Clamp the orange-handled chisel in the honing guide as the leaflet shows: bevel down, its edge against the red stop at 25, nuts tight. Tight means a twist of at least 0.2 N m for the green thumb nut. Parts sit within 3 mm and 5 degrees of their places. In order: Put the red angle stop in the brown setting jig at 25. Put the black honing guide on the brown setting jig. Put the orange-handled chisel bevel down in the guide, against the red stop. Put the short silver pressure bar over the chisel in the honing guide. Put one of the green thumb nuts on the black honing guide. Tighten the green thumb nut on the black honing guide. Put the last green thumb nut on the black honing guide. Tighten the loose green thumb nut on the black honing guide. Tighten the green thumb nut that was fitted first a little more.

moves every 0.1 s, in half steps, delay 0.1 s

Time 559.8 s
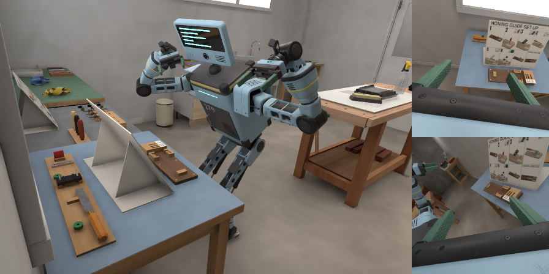C523 R460552595520536409406534493110e407593667 L541543478431553450446508583110e617581512

hold
R500494500e500492506 L500494500
R501480502e499474514 L501480502e499484498
R503462503498500501500e500454518 L503462503498500501500e499468498
R501450502e502444517 L503448503e500454500
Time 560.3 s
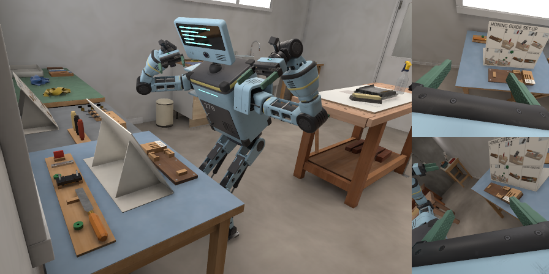C523 R460549595520536409406534492110e407591668 L542540478431552450446508583110e617579512

R501448502e503442516 L501448502e501448502
R500454500e505450515 L500454500e503452503
R499458498e505454515 L499458498e503456503
R499464498e504460517 L499464498e503460503
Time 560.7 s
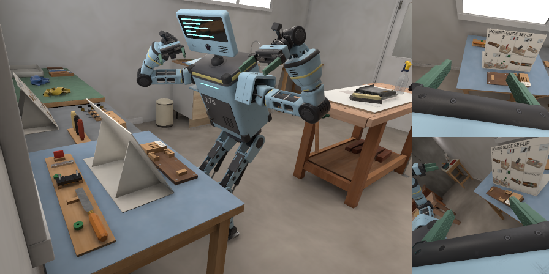C523 R460536595520535409406534492110e408576672 L542527478431552450446509583110e617566512

R499478498502500499500e507472520 L499478498502500499500e501472502
R499494498e504490517 L497496497
hold
R499504498
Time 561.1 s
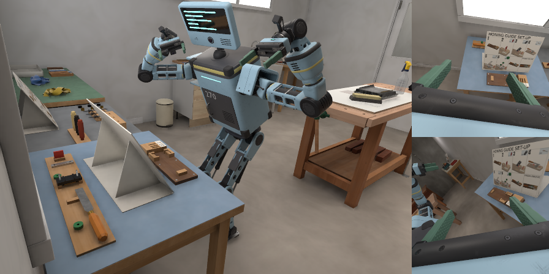C523 R460534595521536409406535493110e409573676 L541525477431553450446508584110e617563513

hold
hold
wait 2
L499500498
L499500496501500502500
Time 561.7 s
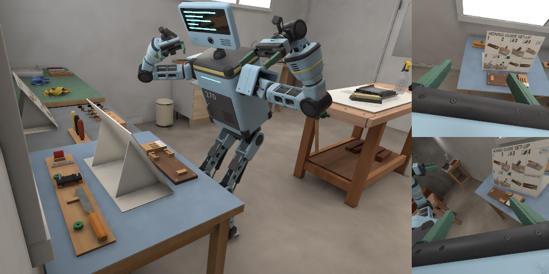C523 R460534595520536409406534493110e409573676 L541525477431553450446508583110e618562513

L498502494501502502500
L498502494503502500500
L498502491504502502500
L498502489503502503500e492508494
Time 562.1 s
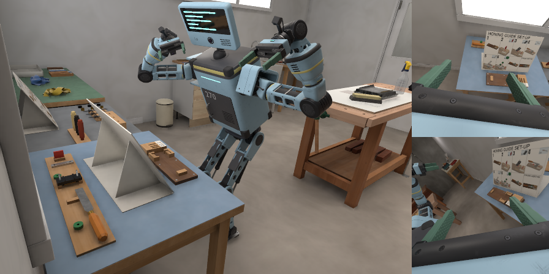C523 R460534595520536409406534493110e409572676 L541525476431553451446507584110e617562513

L497504490503504503500e492512494
L495502488504504505500e493506495
L493504485505504503500e492504494
L493504485505504503500e493506495
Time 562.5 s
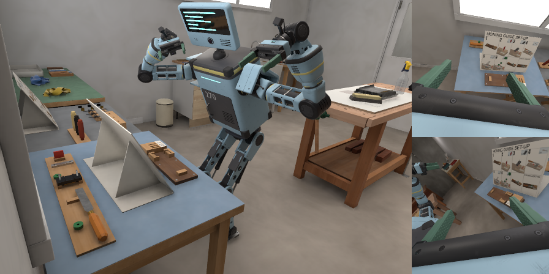C523 R460534595521536409406534492110e409572675 L540526474428553455448503586110e616564511

L491506484505504503500e492506494
L489506484505506503500e488506492
L487504482504506505500e488506492
L486504483504506505500e488504492
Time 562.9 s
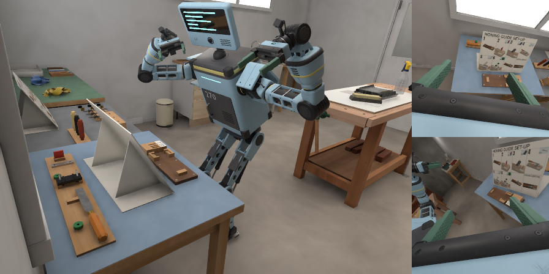C523 R460534595520536409406534493110e409572676 L538527470425553460451498587110e614565510

L483504483507506505500e488504492
L482502482504506505500e484502490
L479502481504508505500e484502490
L476502481504508505500e484498490
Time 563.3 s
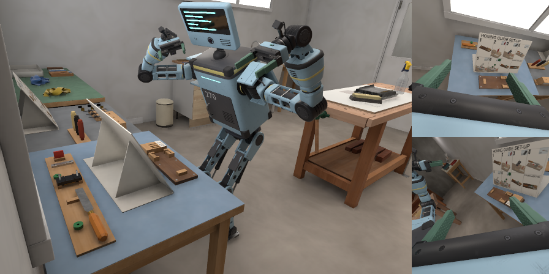C523 R460534595520536409406534493110e409572676 L534528466421551466456493590110e610565508

L472498482505508506500
L466496485507508508500e475498487
L459496483507508508500e473496487
L455498481507506508500e469494485
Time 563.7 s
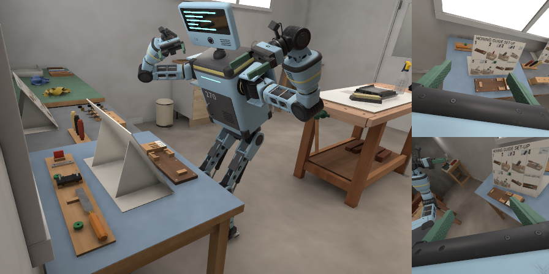C523 R460534595520536409406534493110e409572676 L527528462417549473463487592110e604565505

L452496481505506506500e470490486
L452494484505506506500e471488488
L452496481505502503500e468484488
L452512472510494497500e470480489
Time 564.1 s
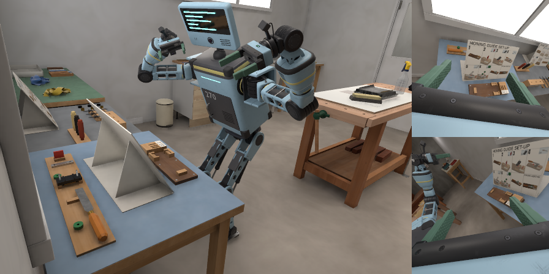C523 R460534595520536409406534493110e409572675 L516527458414547480468481593110e597562502

L453526464512486492500e471480491
L459530461511484491500e471482491
L460528463509484489500e472478492
L466526463509482489500e474476494
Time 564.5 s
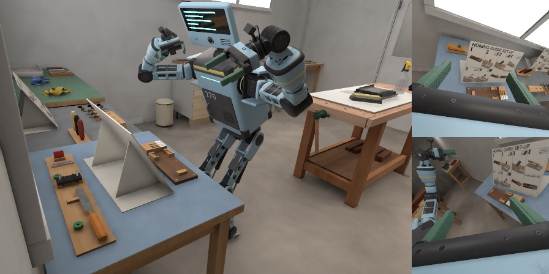C523 R460534595520536409406534493110e409573675 L507532451419553476458476588110e590557500

Re500498503 L472522464507482489500e476474497
L476518466504482489500e476472500
L483514465501480489500e479470500
L487510464498480489500e480472501
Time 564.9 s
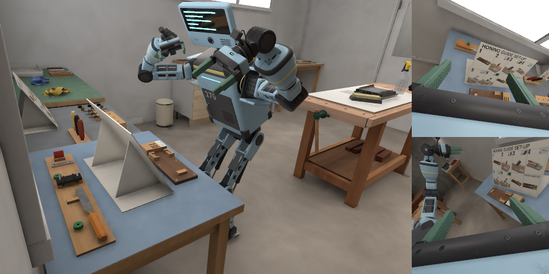C523 R460534595520536409406534493110e409572676 L501537444426561470447476581110e586553500

L493506464498480489500e481468503
L498502467497480490500e484470503
L505498466495480491500e487472503
L508496467495480491500e484472503
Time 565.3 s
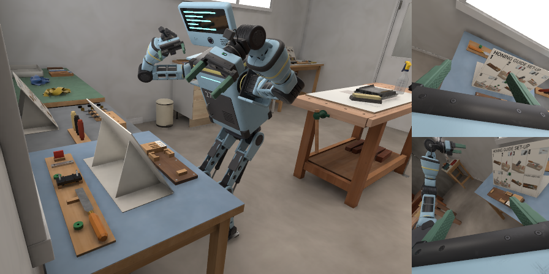C523 R460534595520536409406534493110e409572676 L499538435439566457432483571110e581545500

L512490468495480491500e485470505
L515490469493482492500e488472505
L518486472492482494500e495474507
L522486473492484494500e498476507
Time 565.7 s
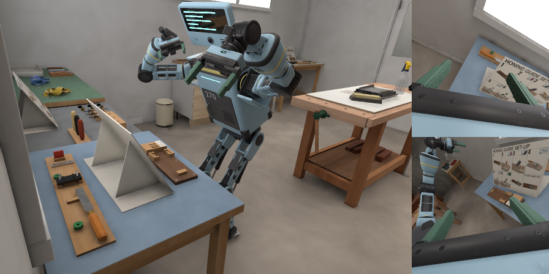C523 R460534595520536409406534493110e409572676 L502536428450568446421490561110e579539502

L522484476493486495500e498476507
L520486477495486494500e492480507
L520484480493486495500e494482505
L518484484495488497500e497486505
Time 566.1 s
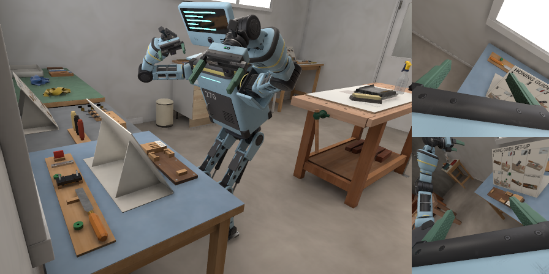C523 R460534595520536409406534492110e409572676 L506533424458567439416496553110e578535503

L517486486496490498500e498486504
L514490488496492498500
L512492492496494498500
L509496495499496498500
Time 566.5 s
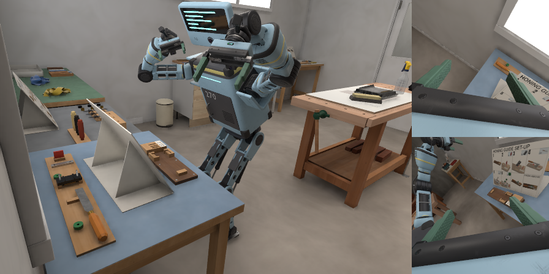C523 R460534595520536409406534492110e409572676 L510530420465565433411499546110e578532504

L505496496
hold
hold
hold
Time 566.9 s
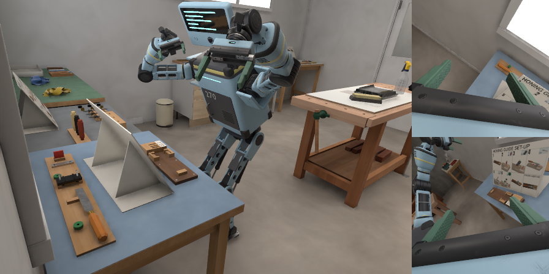C523 R460534595520536409406534493110e409572676 L511529420466565432411500545110e577532504

hold
B499501499
B499503497
B498505495
B497506494
R500500500 B496507493
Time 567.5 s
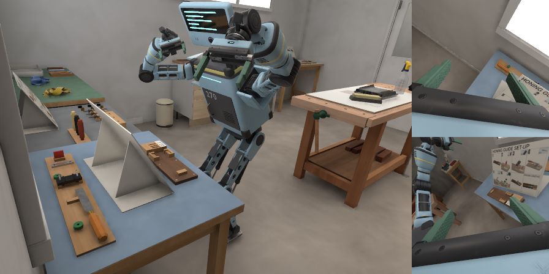C523 R461534595519536409406534494110e411572677 L510529419465565433411500546110e577532503

B496508492
B496509491
B495510490
B494512488
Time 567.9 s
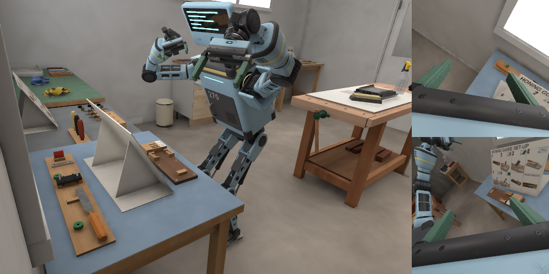C523 R464534595517536408406534496110e416572679 L507529418463565434413500549110e578532500

B494513486
B493514485
B492515484
B492517483
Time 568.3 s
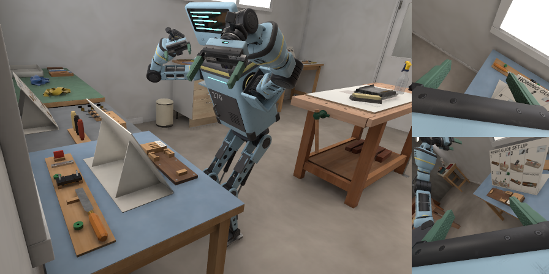C523 R468534596513536408406534501110e424572681 L504529417460565435415500552110e577532496

B492518482
B491519481
B490520480
B489522478
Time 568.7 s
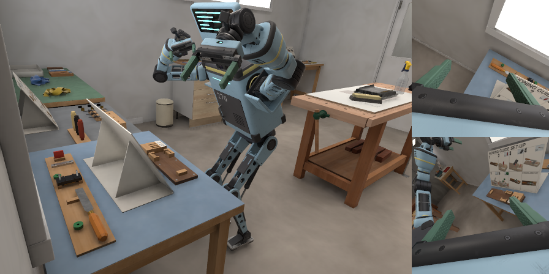C523 R473534596508536407406534505110e432572683 L500529416457565437418500557110e577532491

B489523477
B489524476
B488525475
B488526473
